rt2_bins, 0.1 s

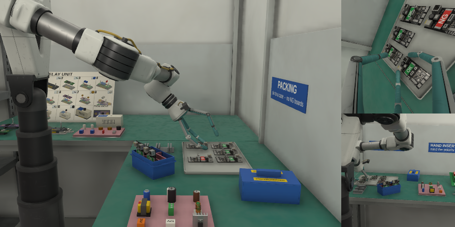R 655 58 829, 70 -3 -72, -72 4 -70, 67, tips 0 -40 199, 35 20 200, -33 19 199. Camera 522 -1037 1162, -1 98 -20, 100 1 0

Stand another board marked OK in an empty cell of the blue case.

0 128 128 128 128 128 128 162 128 131 128 126 127 128 131 126 128
